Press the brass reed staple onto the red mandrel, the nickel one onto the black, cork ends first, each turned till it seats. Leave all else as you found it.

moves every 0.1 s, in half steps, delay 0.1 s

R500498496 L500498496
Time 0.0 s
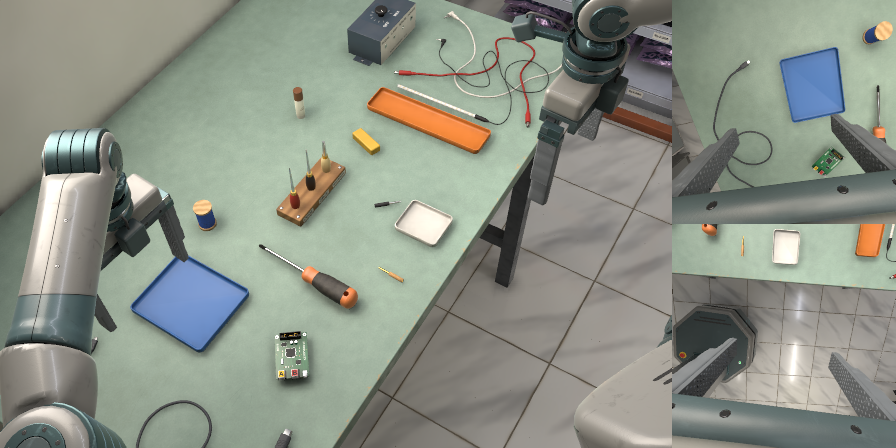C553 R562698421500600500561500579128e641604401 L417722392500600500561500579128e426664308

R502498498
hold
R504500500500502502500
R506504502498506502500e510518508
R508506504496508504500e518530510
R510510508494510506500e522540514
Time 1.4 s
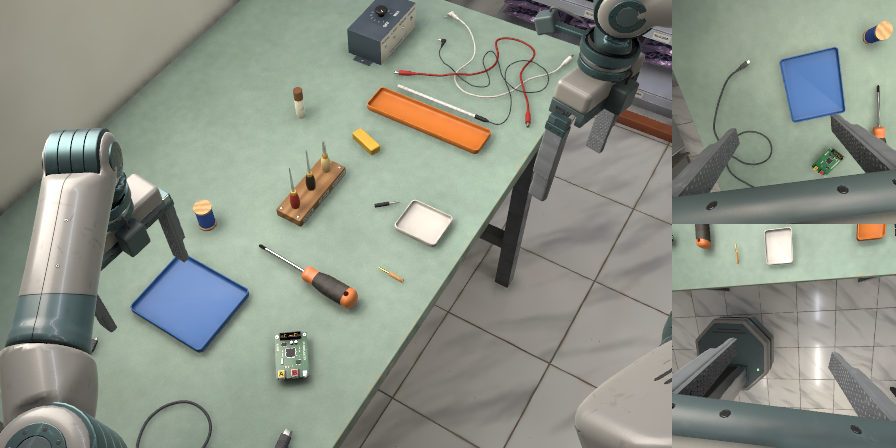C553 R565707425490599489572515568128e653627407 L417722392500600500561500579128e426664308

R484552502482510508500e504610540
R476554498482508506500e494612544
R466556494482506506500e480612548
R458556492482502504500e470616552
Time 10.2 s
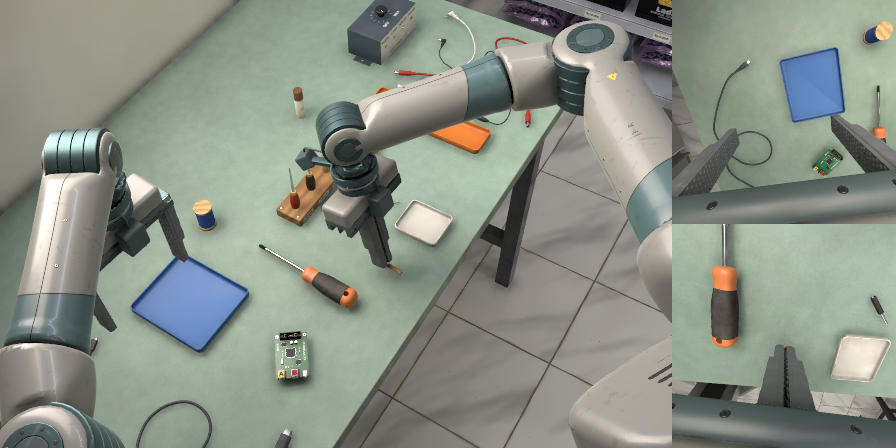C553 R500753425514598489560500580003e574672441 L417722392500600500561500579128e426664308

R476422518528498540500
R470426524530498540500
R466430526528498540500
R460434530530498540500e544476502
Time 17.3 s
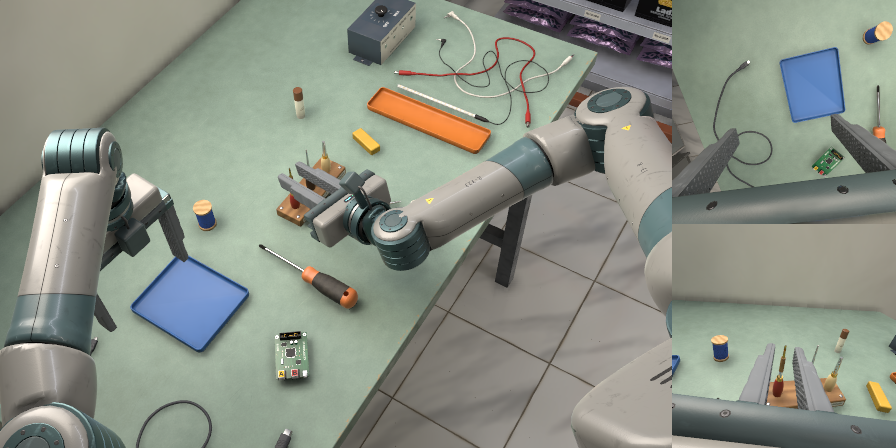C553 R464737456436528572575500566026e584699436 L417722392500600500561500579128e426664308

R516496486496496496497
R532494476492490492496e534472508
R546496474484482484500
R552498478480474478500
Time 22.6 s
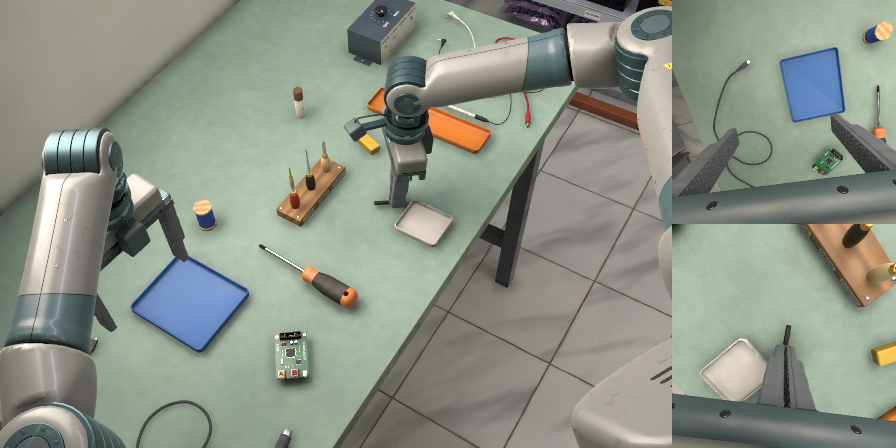C553 R508763459493600499484500599003e592670441 L417722392500600500561500579128e426664308

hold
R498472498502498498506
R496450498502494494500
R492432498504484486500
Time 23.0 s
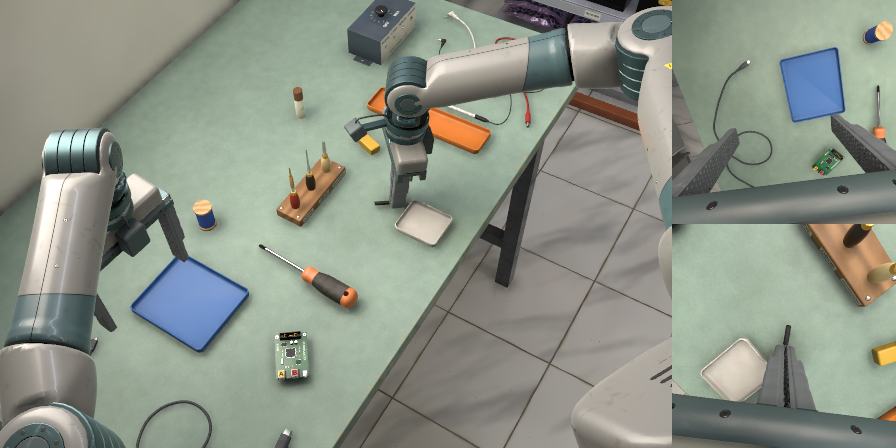C553 R508762459493600499484500599003e592669441 L417722392500600500561500579128e426664308

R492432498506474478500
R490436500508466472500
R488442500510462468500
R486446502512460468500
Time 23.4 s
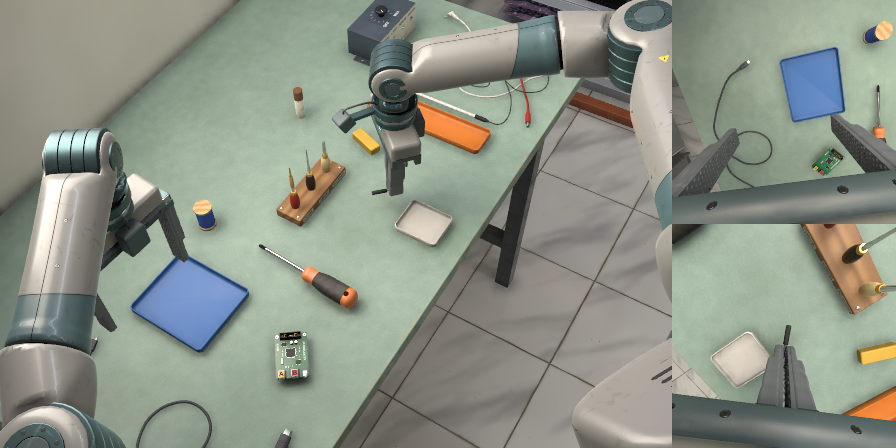C553 R507752460504600502471500596003e584664442 L417722392500600500561500579128e426664308

R484448500514460468500e416464495
R482450502516460470500e418466495
R482450502518460470500
R480452502520460472500
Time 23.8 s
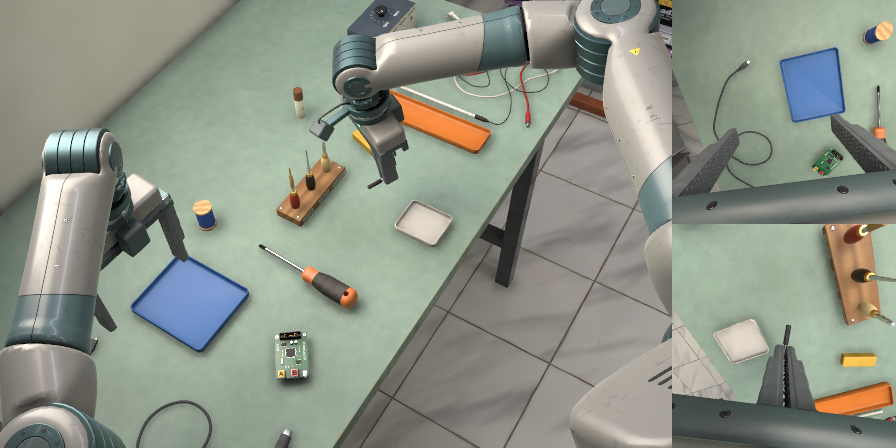C553 R504744460519597511451500587003e573659441 L417722392500600500561500579128e426664308

R478456502520460472500
R476458502522460474500
R474458504522460474500
R472460504524462476500
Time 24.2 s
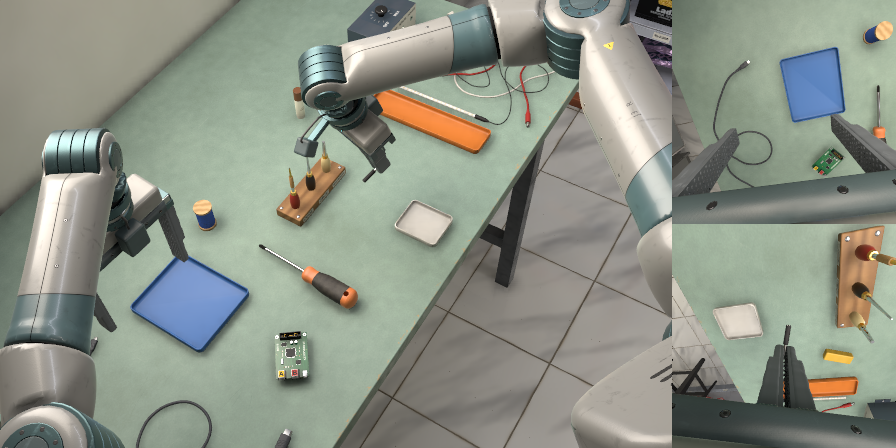C553 R501738461529592526433500574003e563655440 L417722392500600500561500579128e426664308

R472462502526462478500
R470464502528460480500
R470466504528460482500e452478484
R468468504528460482500e456478484
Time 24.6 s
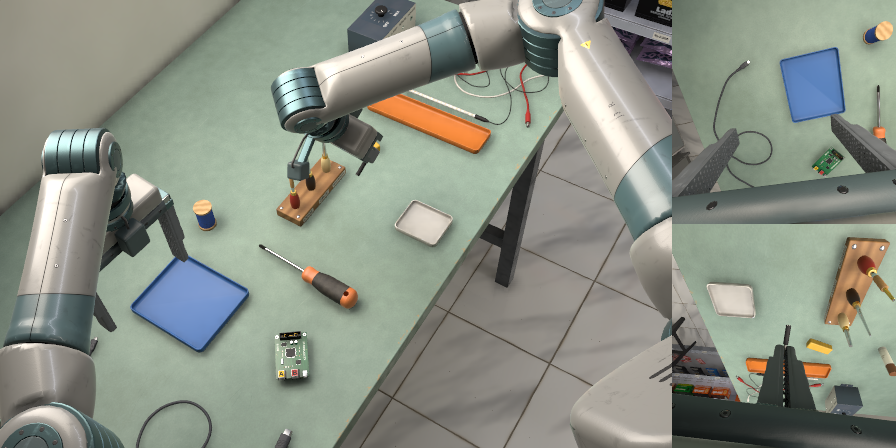C553 R496732462532583545419500558003e556652438 L417722392500600500561500579128e426664308

R468468504530460484500e458480484
R468470504530460486500e464484486
R466472504532460488500
R466476504532460488500
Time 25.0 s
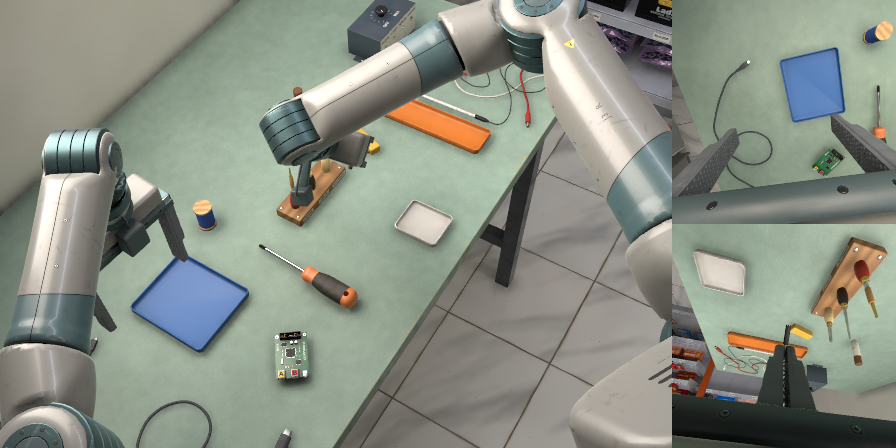C553 R491728463527572564408500540003e551648436 L417722392500600500561500579128e426664308

R466478504532460490500
R466478504532460492500
R466480504532460494500
R466482502532460496500
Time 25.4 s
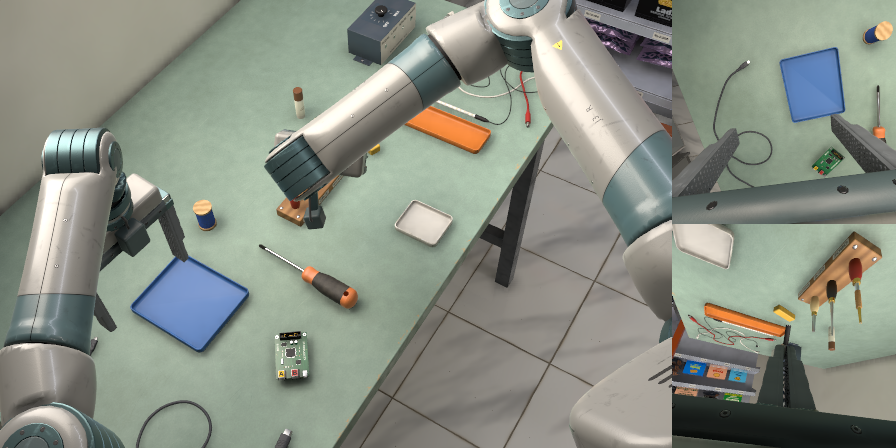C553 R486725465515558580402500519003e548647435 L417722392500600500561500579128e426664308

R466484502534460498500
R466486502534460500500
R466488502534460502500e502518504
R468490502532460504500e518536512
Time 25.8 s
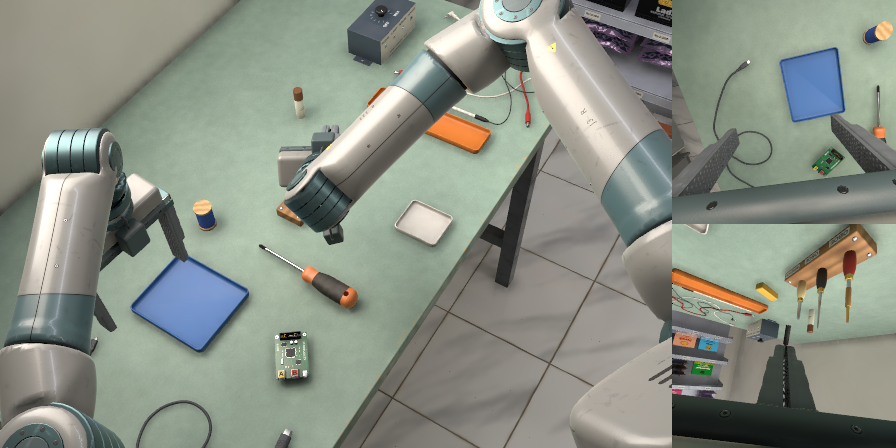C553 R481723466498543590400500498003e547647434 L417722392500600500561500579128e426664308

R470492502532460504500e534560520
R470492502532460506500e548574524
R472494502534460508500e554580524
R472496502532460510500e554576520
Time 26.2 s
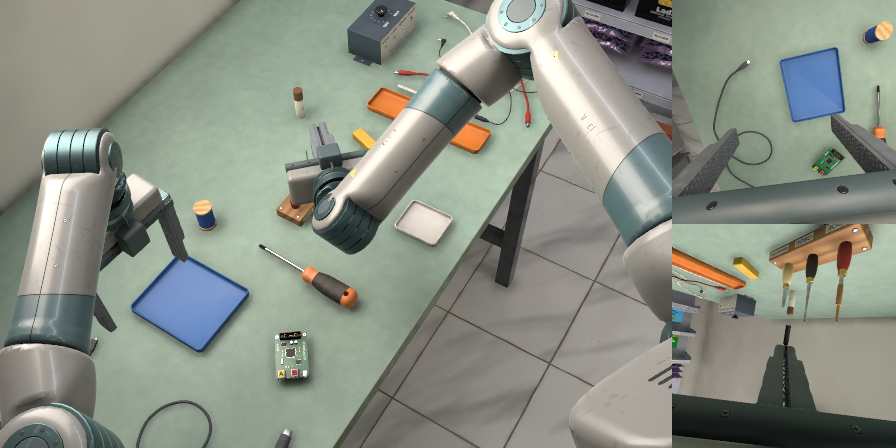C553 R475722466478527594403500477003e553657438 L417722392500600500561500579128e426664308

R474496500532462512500e552568518
R478498500526468512500e544558512 Le504504506
R482500500520476510500e534546508
R488498498512484506500e520528504
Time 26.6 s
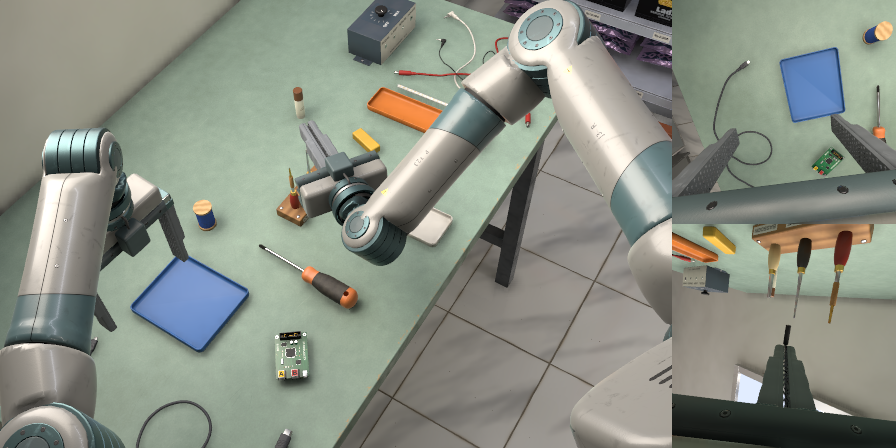C553 R471722467459511590409500458003e561666440 L417722392500600500561500579128e426664308

Re512518502
hold
hold
R500496498
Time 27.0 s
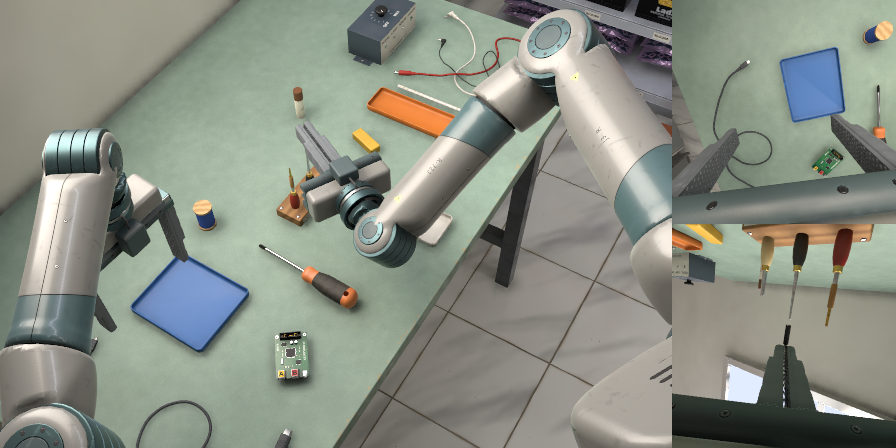C553 R470722467454507589411500454003e563668440 L417722392500600500561500579128e426664308

hold
hold
R500500498506500504500
R500502498510500506500e490530496
R500506498512500506500
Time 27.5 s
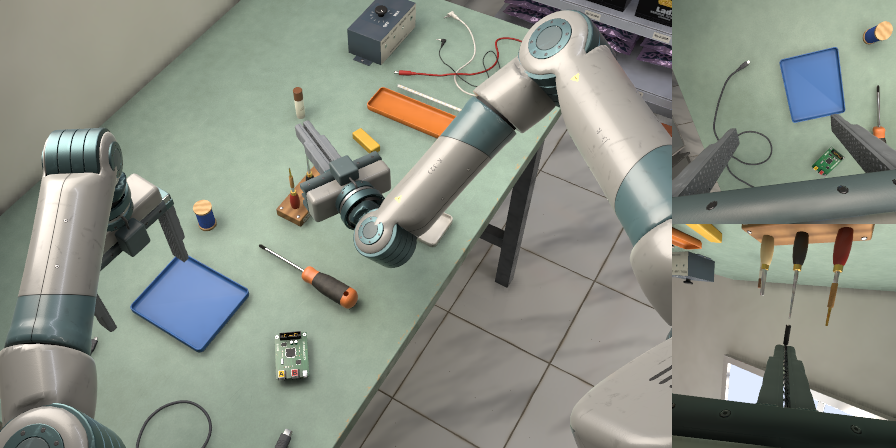C553 R470722467454505589411500454003e563669440 L417722392500600500561500579128e426664308

R500506498e502538498
R500506498e506536498
R502508496e508534498
R502508496500500502500e506528498
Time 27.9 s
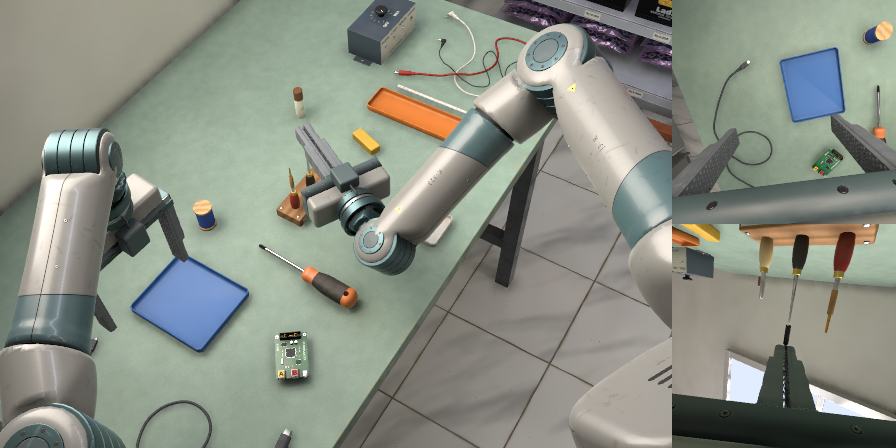C553 R470723467454501589411500454003e563675440 L417722392500600500561500579128e426664308

R502510496e508530498
R500510498
R502512498
R500510498
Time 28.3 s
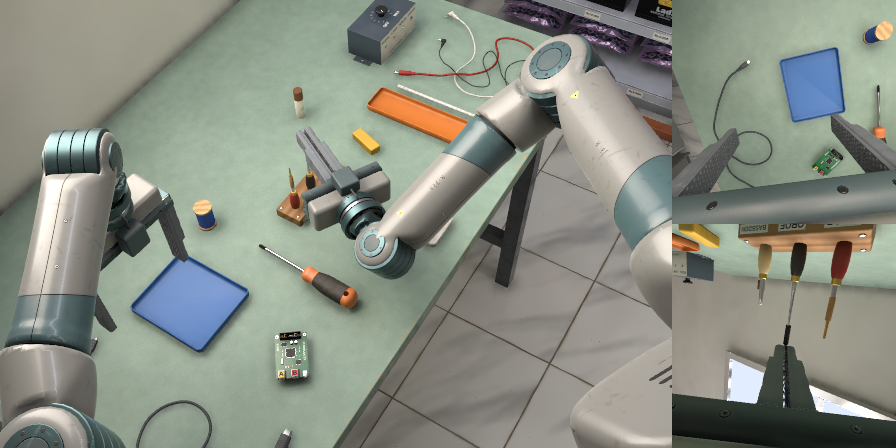C553 R470725467454501589411499454003e565678440 L417722392500600500561500579128e426664308

R502512498
R500514496
R500514496
R500514496
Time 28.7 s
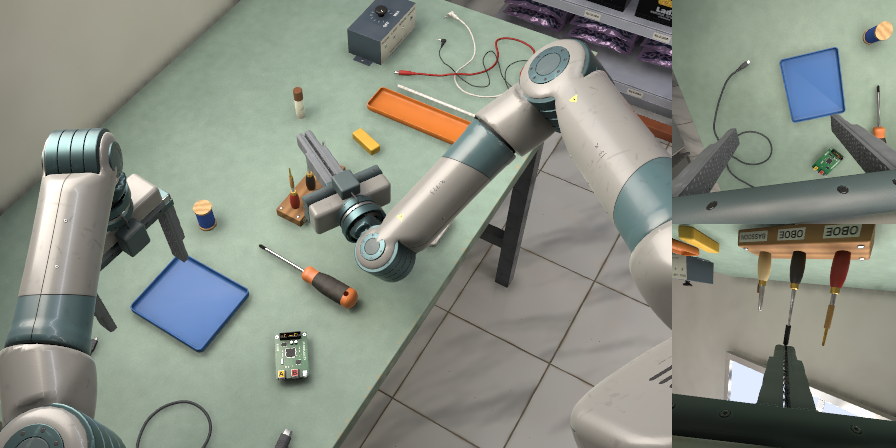C553 R470728467454501589411499454003e564680439 L417722392500600500561500579128e426664308

R500512498
R500512498500494500500
R500512498500488500500
R502512498500482500500
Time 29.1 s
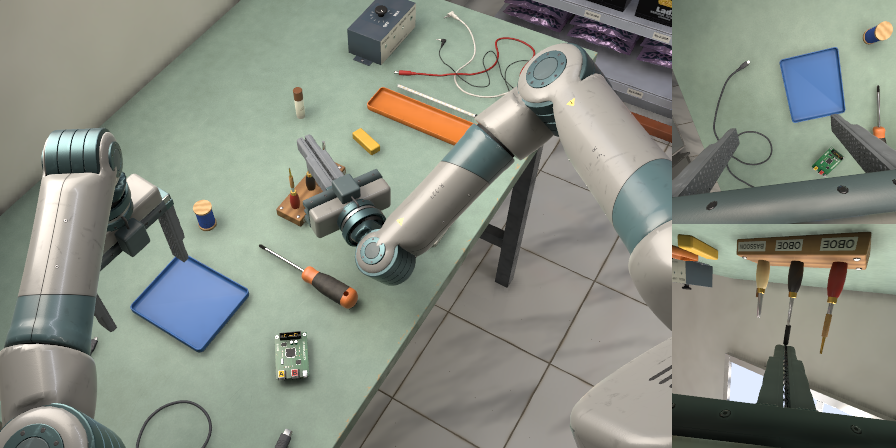C553 R470730467452501588412499452003e565681439 L417722392500600500561500579128e426664308

R502514496500480500500
R500512496500480500500
R500514498500480500500
R500512498500478500500e542506504
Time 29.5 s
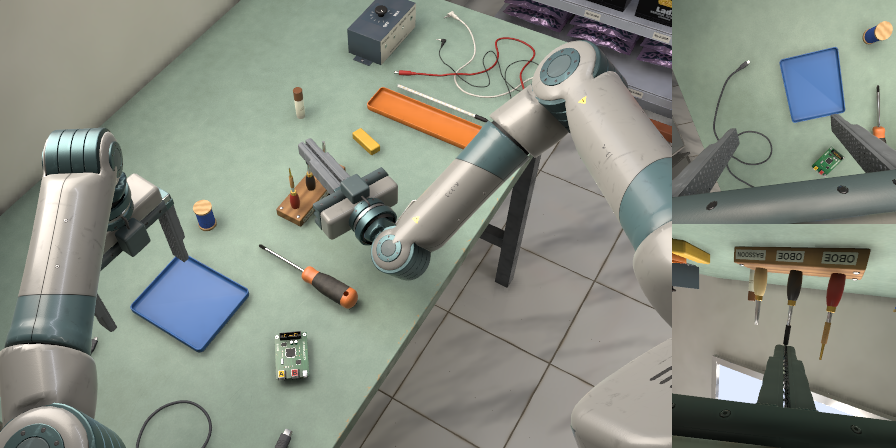C553 R470733467443501582418499443003e570681440 L417722392500600500561500579128e426664308

R500512498500478500500e544514502
R500512498500480498500e542512502
R500512498
R500510498
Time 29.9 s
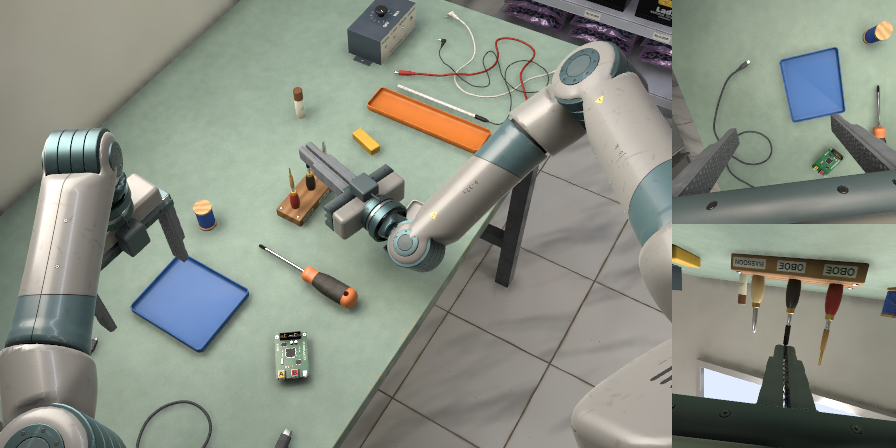C553 R470735467435501576424499435003e577682440 L417722392500600500561500579128e426664308

R500510498502498500500
R500510498
R500512498
hold
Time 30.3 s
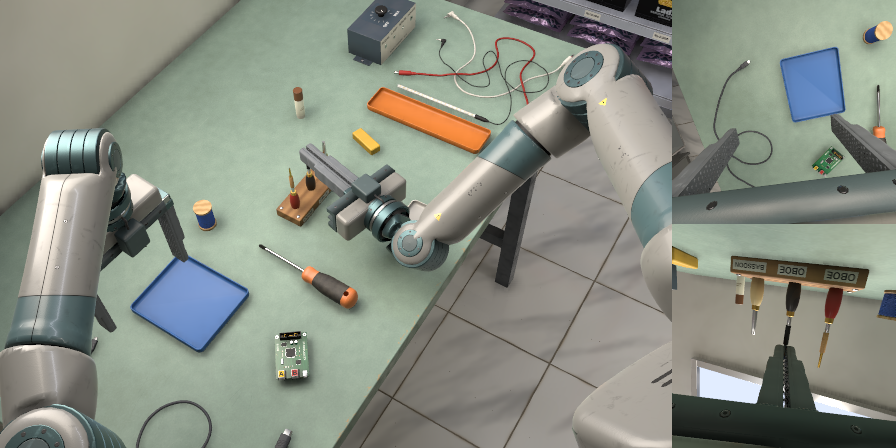C553 R470735467434499575425500434003e577683440 L417722392500600500561500579128e426664308

hold
hold
hold
R502506498496500498522
R502502498
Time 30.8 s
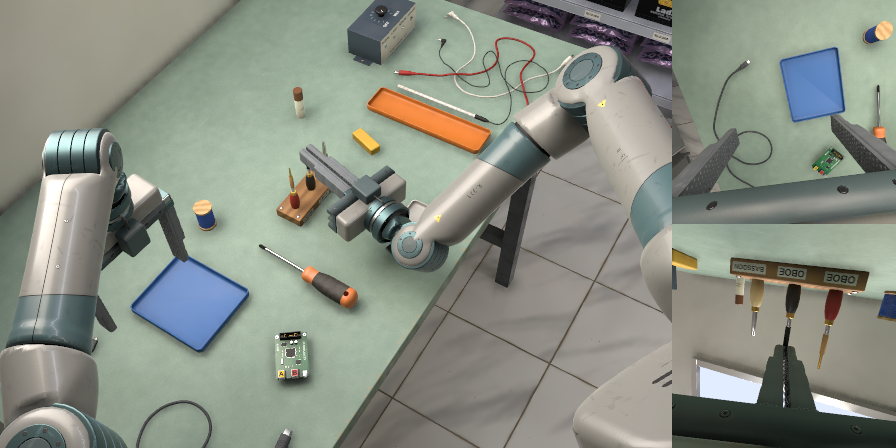C553 R470736467434499575425500434003e577684440 L417722392500600500561500579128e426664308

R500500498498500498500
hold
R500492494
hold
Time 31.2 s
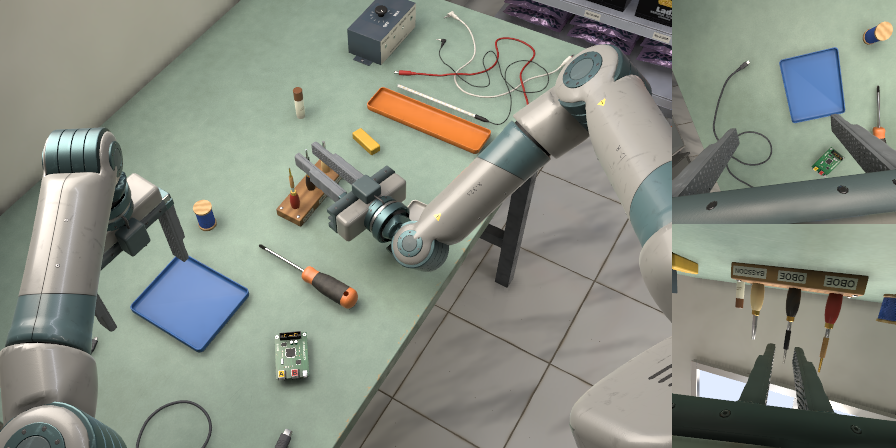C553 R470737468434501575425500434026e577683440 L417722392500600500561500579128e426664308

hold
hold
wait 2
R512494484
R524492470
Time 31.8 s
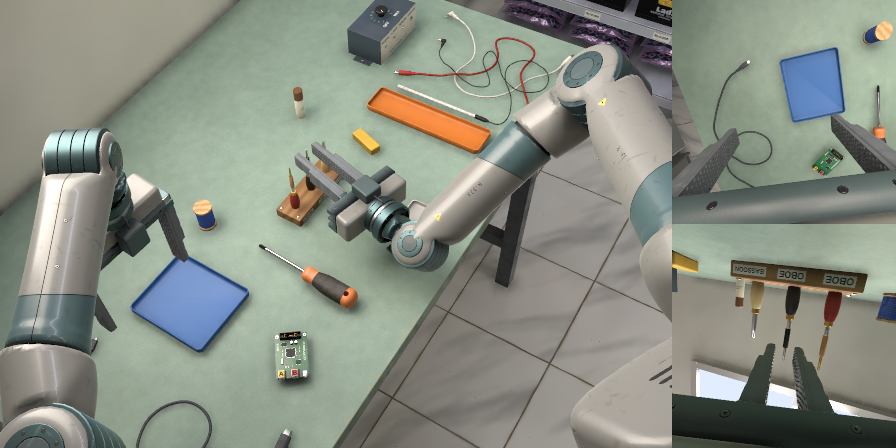C553 R470736467434501575425500434026e577683440 L417722392500600500561500579128e426664308

R540482454
R550470444e530492502
R550454444e534482504
R546444448
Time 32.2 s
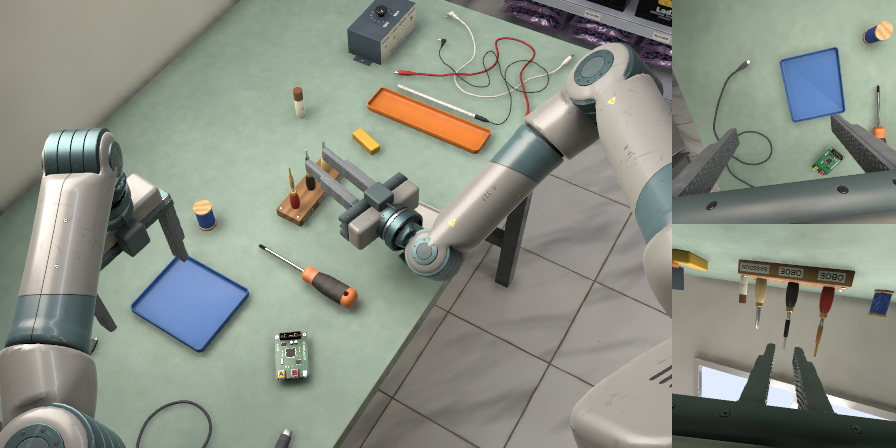C553 R477733459434501575425500434026e582682441 L417722392500600500561500579128e426664308

R534446460
R524454470
R514468482
hold
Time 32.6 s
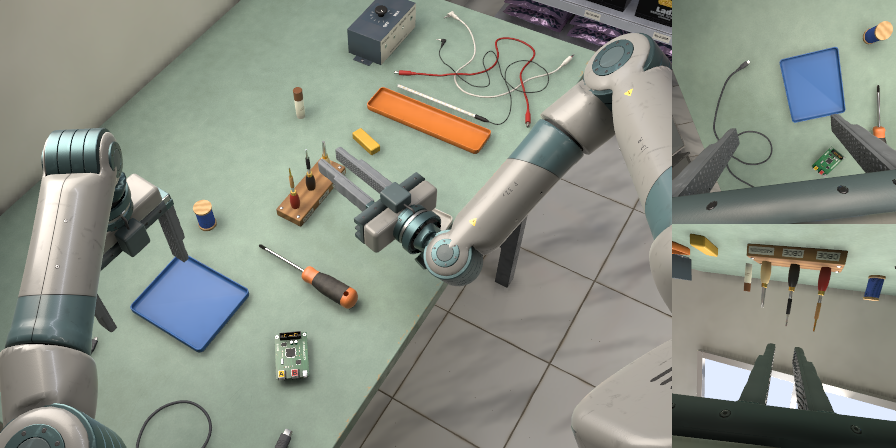C553 R481726454434501575425500434026e587679441 L417722392500600500561500579128e426664308

hold
hold
hold
hold
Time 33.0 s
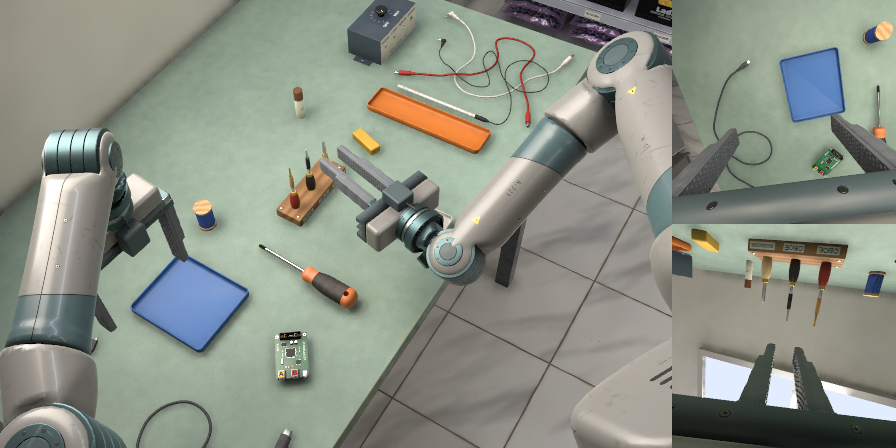C553 R482725454434501575425500434026e587679441 L417722392500600500561500579128e426664308

hold
hold
R500498498
hold
